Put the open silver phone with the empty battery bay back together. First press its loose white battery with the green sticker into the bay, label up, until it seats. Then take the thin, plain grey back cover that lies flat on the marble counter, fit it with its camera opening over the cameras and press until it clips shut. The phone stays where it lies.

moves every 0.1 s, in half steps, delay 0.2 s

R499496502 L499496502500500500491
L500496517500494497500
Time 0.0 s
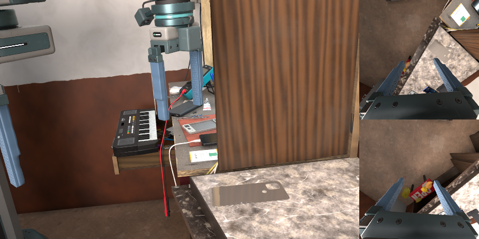C520 R440549330500600500567500574080e420486347 L496549394499600500567500574080e477486410

L503496542498486493500
L505494574496478489500
L506494595494470488500
L507494608494466485500
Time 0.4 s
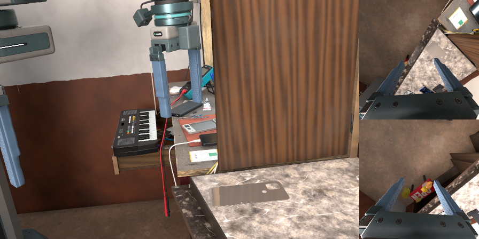C520 R440549330500600500567500574080e420486347 L496549399502600499562499578073e476486414

L508492609495464484500
L508492609495466484500
L508490609494466485500
L508490609494464485500
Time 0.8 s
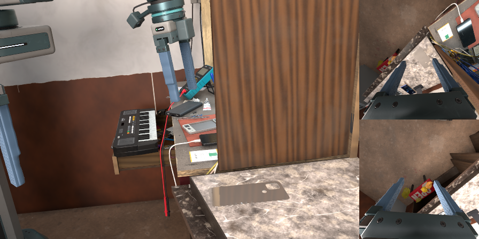C520 R440549330500600500567500574080e420486347 L498548421513599497541497591071e470486434

L511488608495464484500
L518488606496466485500
L527488603496466485500
L538488579495470486500
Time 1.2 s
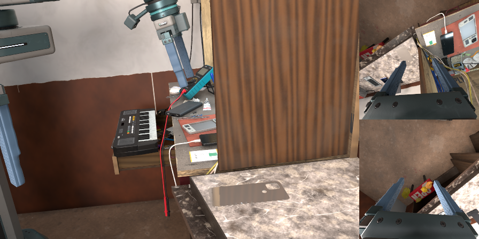C520 R440549330500600500567500574080e420486347 L500547443525597498517498599071e463486454

L545490544496476489500
L536492515498484493500
hold
hold
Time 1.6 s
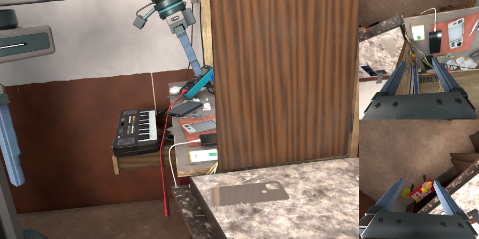C520 R440549330500600500567500574080e420486347 L508545457533594501497500600071e463486467

hold
hold
hold
hold
L497496500
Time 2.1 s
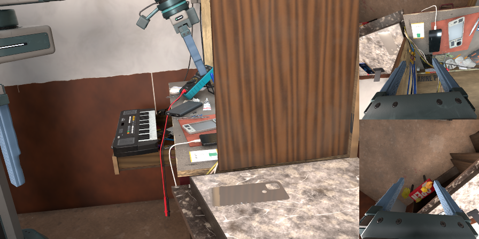C520 R440549330500600500567500574080e420486347 L509545457534594501495500600071e465486467

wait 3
R497500500 L499498502
R497508500e500510500 L499506502e498510499
R499518502e500522500 L499518502e498522499
R499530502e500534500 L497530500e498534499
R499542502e501540498 L497540500e501540498
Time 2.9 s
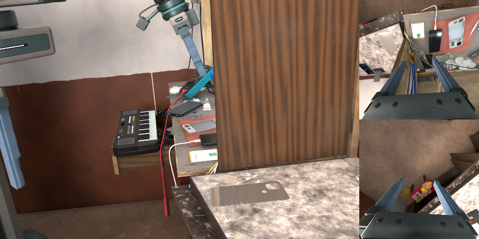C520 R440550330500600500567500574080e420487347 L509547457534594501495500600071e465487467

R499550502e501546498 L497550500e504546498
R499556502e501546498 L499556502e508546499
R500556500e501546498 L499554502e506546499
R497558500e501546498 L499554502e503546500
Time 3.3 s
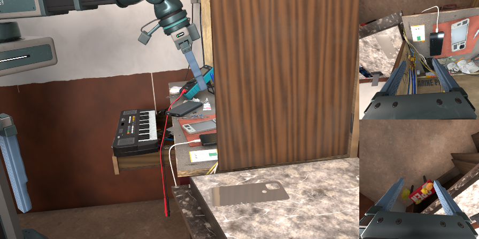C520 R440559330500600500567500574080e420495347 L508556457533594501495500600071e465495466

R497556500e500546500 L497552500e501546498
R497554500e500546500 L497552500e500546500
R500558500e501546498 L497554500e501546498
R499556502e501546498 L499554502e501546498
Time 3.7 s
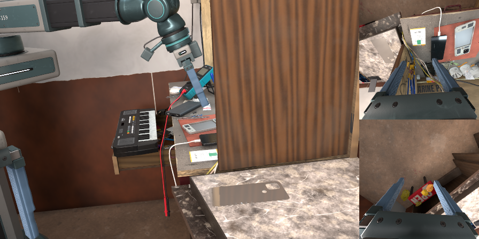C520 R440569330500600500567500574080e420505347 L508566457532595501495500600071e466505467

R499556502e500546500 L499552502e501546498
R499554502e500546500 L499552502e500546500
R499556502e501546498 L497552500e501546498
R497556500e500546500 L497554500e501546498
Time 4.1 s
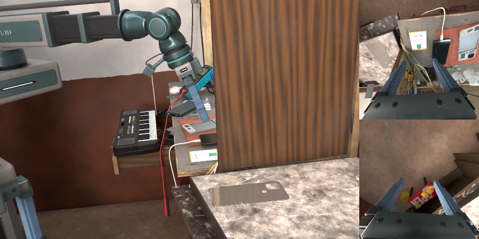C520 R440579330500600500567500574080e420515347 L508576457532595501495500600071e466515467

R497554500e500546500 L499552502e501546498
R498554499e501546498 L500552500e501546498
R500556500e501546498 L500554500e501546498
R499554502e500546500 L497552500e501546498
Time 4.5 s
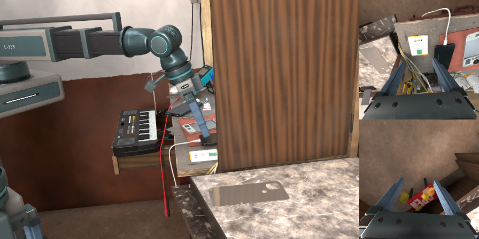C520 R440589330500600500567500574080e420525347 L508586457532595501495500600071e466525467

R499548502e500546500 L497544500e496546499
R499536502e500540500 L499534502e493540500
R499520502e500524500 L499518502e496524499
R499504502
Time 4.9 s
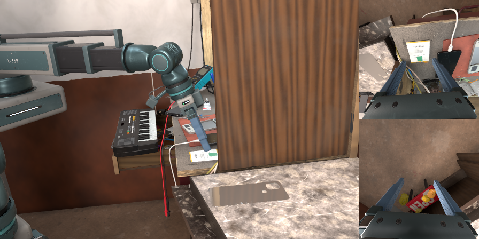C520 R440599330500600500567500574080e420535347 L508596457533594501495500600071e465535467

hold
hold
hold
hold
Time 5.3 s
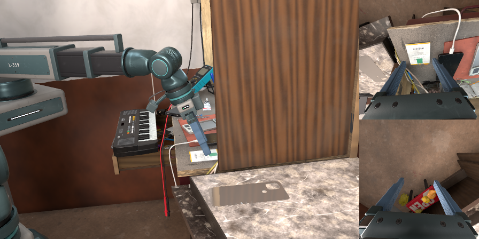C520 R440601330500600500567500574080e420538347 L508597457534594501495500600071e465538467

L500498500
R497500500 L500500500
R497502500 L497500500
R498502499 L497502500
R500504500 L499502502
R499504502 L500504500
R499506502 L499504502
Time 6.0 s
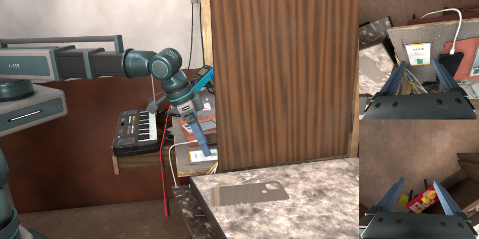C520 R440602330500600500567500574080e420539347 L508598457534594501495500600071e465539467

R499506502 L497506500
R500506500 L499506502
R499506502 L500506500
R497506500 L499506502
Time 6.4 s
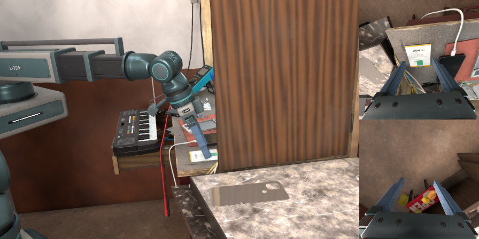C520 R440603330500600500567500574080e420541347 L508600457534594501495500600071e465541467

R497508500 L497506500
R498506499 L497506500
R499506502 L500504500
R499504502 L500504500
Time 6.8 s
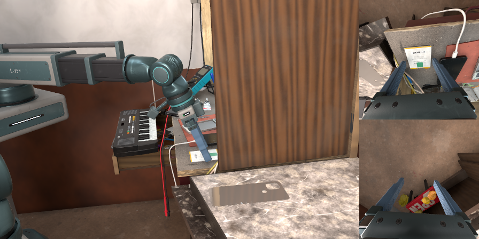C520 R440606330500600500567500574080e420543347 L508602457534594501495500600071e465543467

R499502502 L499502502
R499496502 L499496502
hold
hold
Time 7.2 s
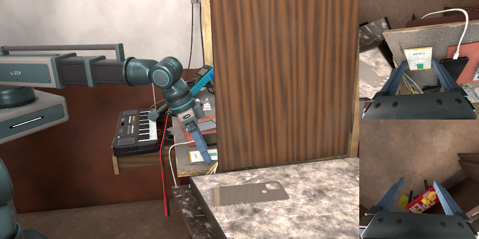C520 R440607330500600500567500574080e420544347 L509603457534594502495500600071e465544466

hold
hold
L498496499500500500490
hold
hold
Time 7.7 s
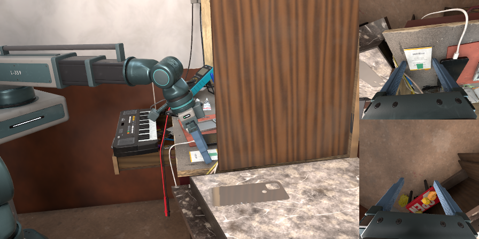C520 R440607330500600500567500574080e420544347 L509603457534594501495500600071e465544467

L499496502
hold
hold
hold
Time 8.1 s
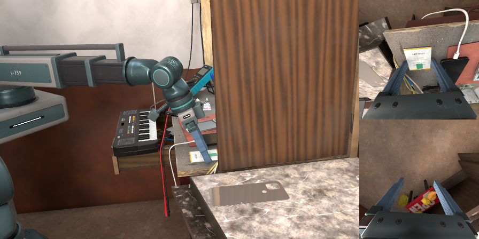C520 R440607330500600500567500574080e420544347 L509603457534594501495500600064e465544466

L499496502500500500496
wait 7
R498494499 L499494502
R498482499e501486498 L499482502e500486500
R499466502e501470498 L499466502e500470500
R499456502e500460500 L497456500e500460500
R499460502e500464500 L497460500e500464500
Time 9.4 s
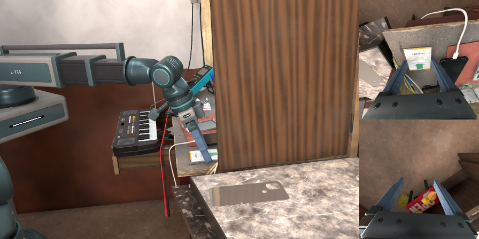C520 R440606330500600500567500574080e420543347 L509602457534594501495500600063e465543467

R498476499e501480498 L498474499e500480500
hold
R499498502
R499498502 L499498502
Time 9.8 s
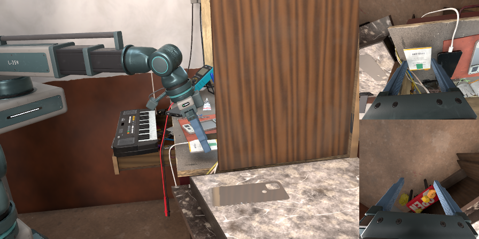C520 R440599330500600500567500574080e420536347 L509595457534594501495500600063e465536467

hold
hold
L500496517500498500500
L501496541500494500500
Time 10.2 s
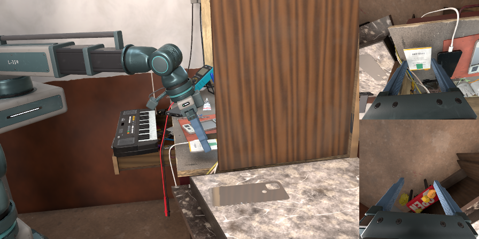C520 R440599330500600500567500574080e420536347 L509595457534594501495500600063e465536466

L505496569500490500500
L505496589500486500500
L507496598500484500500
L505496599501484498500
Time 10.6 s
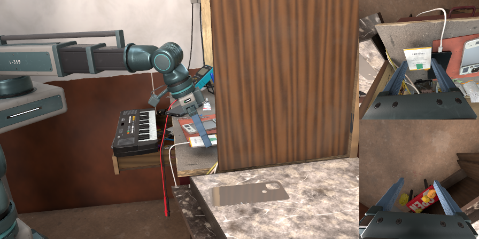C520 R440599330500600500567500574080e420536347 L509595467533594503490500600063e465536472

L507496600501484498500
L507496600500484500500
L507496600500484500500
L507496598500486500500
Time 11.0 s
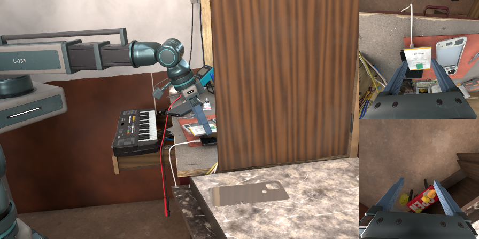C520 R440599330500600500567500574080e420536347 L511595488533594507479500598063e466536487

L506496585501488498500
L503496565501490498500
L501496538
L498496516502496501500
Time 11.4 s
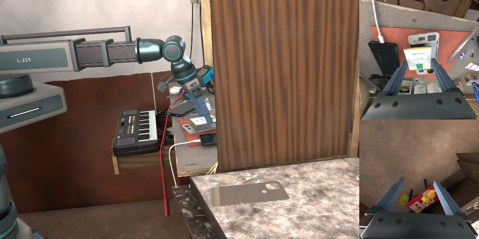C520 R440599330500600500567500574080e420536347 L512595506532594510470501595063e467536502

hold
L498496499500500500500
hold
hold
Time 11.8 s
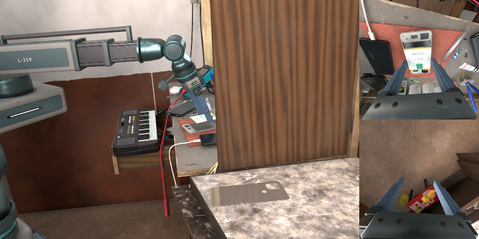C520 R440599330500600500567500574080e420536347 L512595510532594511467500595063e467536505

L499498502
R497498500
R497500500 L497500500
R499504502 L498502499
R500504500 L498504499
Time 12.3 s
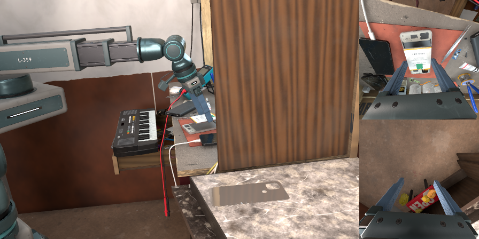C520 R440599330500600500567500574080e420536347 L512595510532594511468500595063e467536505

R500506500 L499506502
R497506500 L499506502
R497506500 L499506502
R497506500 L497506500
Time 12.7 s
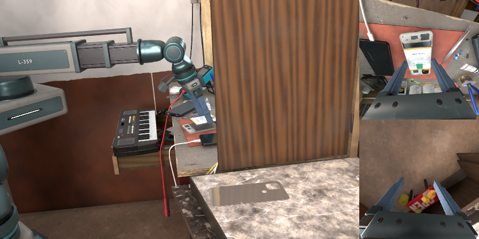C520 R440601330500600500567500574080e420538347 L512597510532594511468500595063e467538505

R499506502 L497506500
R499506502 L498506499
R500504500 L500504500
R498502499 L499502502
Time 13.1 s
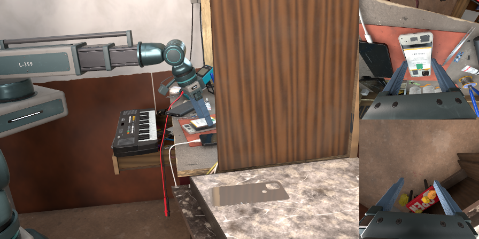C520 R440603330500600500567500574080e420540347 L512599510532594511468500595063e467540505

R497500500 L497500500
R497500500 L497500500
hold
hold
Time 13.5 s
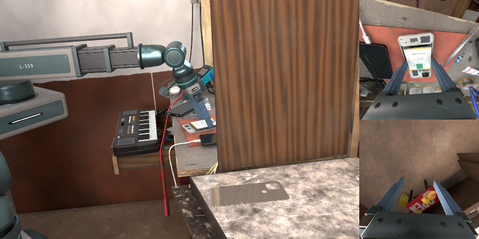C520 R440604330500600500567500574080e420541347 L512600510532594511468500595063e467541505

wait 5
L497496500500500500510
L497496500500500500507
hold
hold
hold
hold
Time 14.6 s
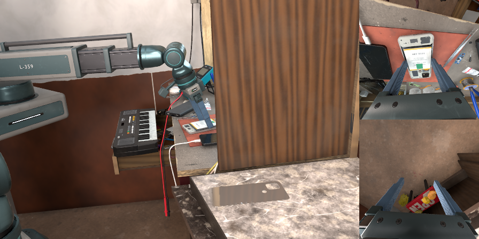C520 R440604330500600500567500574080e420541347 L512600510532594511468500595065e467541505

hold
L500494500500500497500
L500492500502500494500
L497490500503500492500
L497490500503500492469
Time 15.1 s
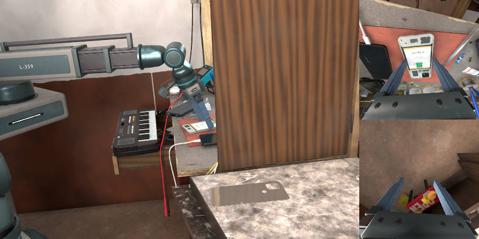C520 R440604330500600500567500574080e420541347 L512600510533594511468500595070e467541505

L497490500502500494500
L497492500502500494500
hold
hold
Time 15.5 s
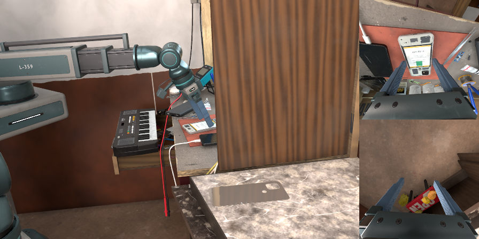C520 R440604330500600500567500574080e420541347 L512599510537592513468500595070e464541504

L500496500
hold
hold
hold
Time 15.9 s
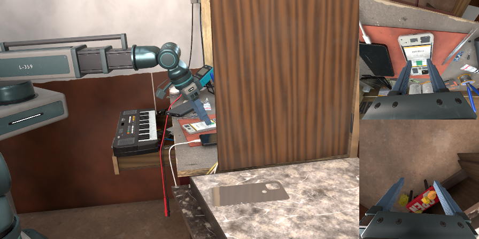C520 R440604330500600500567500574080e420541347 L512599510539591513468500595039e463541504

hold
R499498502 L499498502
R499500502 L499500502
R499502502 L497502500
R498502499 L497502500
R498504499 L498502499
R497504500 L500504500
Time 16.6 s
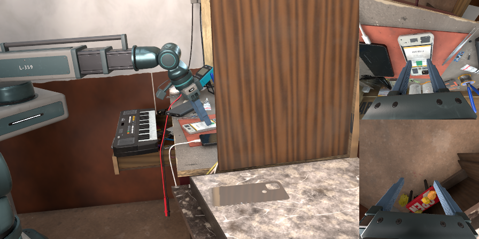C520 R440605330500600500567500574080e420542347 L512599510539591513468500595039e463542504

R499506502 L499506502
R499506502 L499506502
R500508500 L497510500
R502496501e500498500 L500498500e500498500
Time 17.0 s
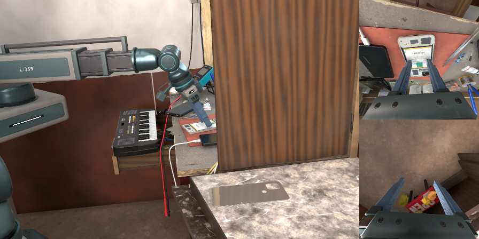C520 R440606330500600500567500574080e420543347 L512600510539591513468500595039e463543504

L502496501500500500500
R502494501
hold
hold
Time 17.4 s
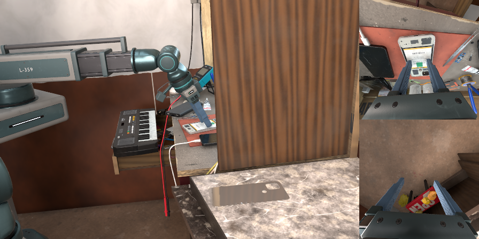C520 R440606330500600500567500574080e421543347 L512600509540591514468500595039e463543504

R499494502 L500494500
R499484502e500486500 L500484500e502486501
R499470502e500474500 L499470502e500474500
R497464500e500468500 L499464502e500468500
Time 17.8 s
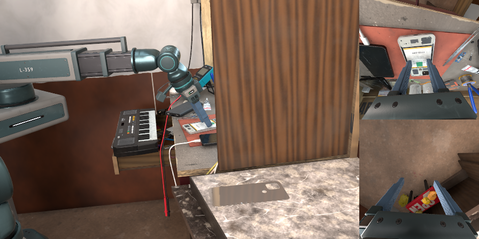C520 R440606330500600500567500574080e420543347 L512600509540591514468500595039e463543504

R497472500e500474500 L497472500e500474500
hold
hold
hold
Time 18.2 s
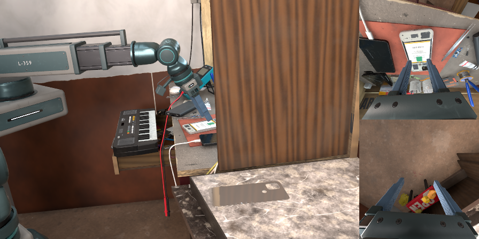C520 R440601330500600500567500574080e420538347 L513595509540591514468500595039e463538504

L491496476500502500500
L483496450500504500500
L472496424500506500500
L469498409499506502500
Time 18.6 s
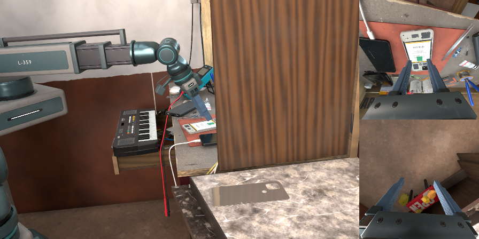C520 R440601330500600500567500574080e420538347 L512595508540591514468500595039e462538502

L466498399499506502500
L469498399499506502500
L469498399499508502500
L471498398499508502500
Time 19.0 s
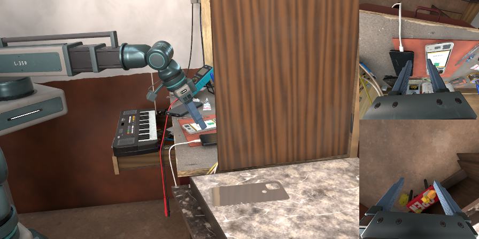C520 R440601330500600500567500574080e420538347 L507595490540591512472500596039e457538489

R499496502 L474498398499506502500
L477498398499506502500
L480498397499508502500
L484498395499508502500
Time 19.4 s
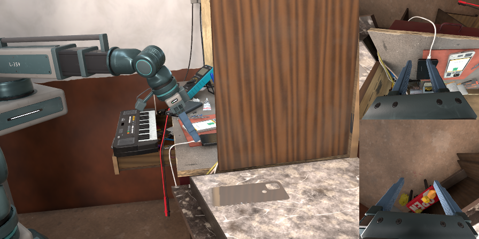C520 R440601330500600500567500574080e420538347 L501595469540591510477499597039e454538472

L489496394499508502500
L495496394499506502500
L501498396499506502500
L510498397499508502500
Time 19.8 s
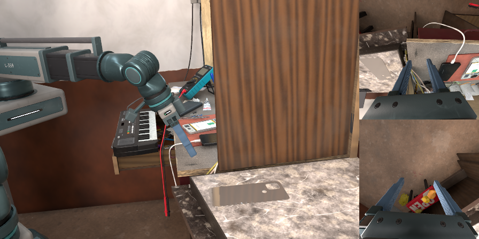C520 R440601330500600500567500574080e420538347 L499595447540591508482499598039e453538455

L525498401499508502500
L540496407499508502500
L564496425497506500500
L582496444497506500500
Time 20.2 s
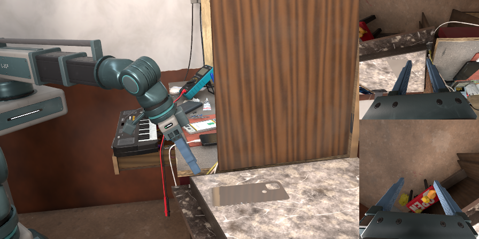C520 R440601330500600500567500574080e420538347 L501596425539592506487499599039e457538437

L596496465499508502500
L597496478499508502500
L580496487500506500500
L557496491500504500500
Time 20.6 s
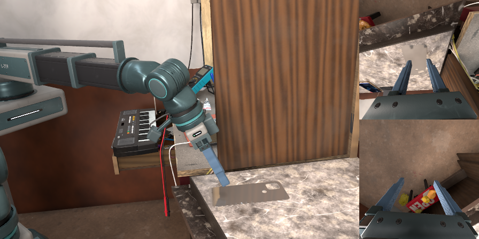C520 R440601330500600500567500574080e420538347 L517596413539592503492500600039e473538426

L531494496
hold
L499494502
hold
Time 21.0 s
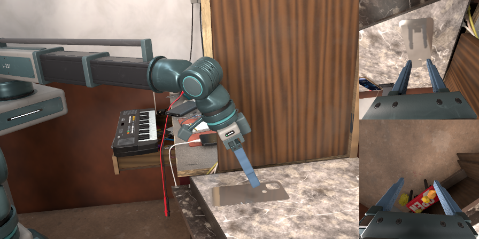C520 R440601330500600500567500574080e420538347 L531596411538592502495500600039e486538423

hold
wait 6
R500498500 L499498502
R500500500 L499500502
L499500502
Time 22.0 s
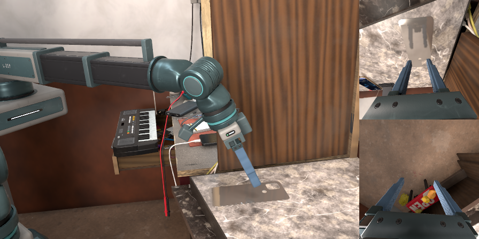C520 R440601330500600500567500574080e420538347 L531596411539592502495500600039e486538424

R497502500 L498500499
R497502500 L498502499
R499506502 L499504502
R499504502 L499504502
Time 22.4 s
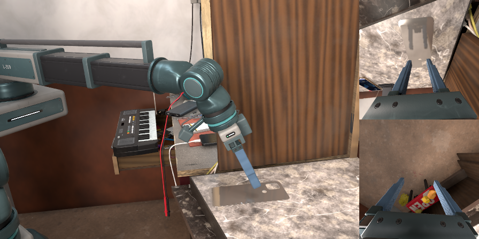C520 R440602330500600500567500574080e420539347 L531597411539592502495500600039e486539424

R499506502 L499506502
R499506502 L500506500
R500506500 L499506502
R500506500 L499506502
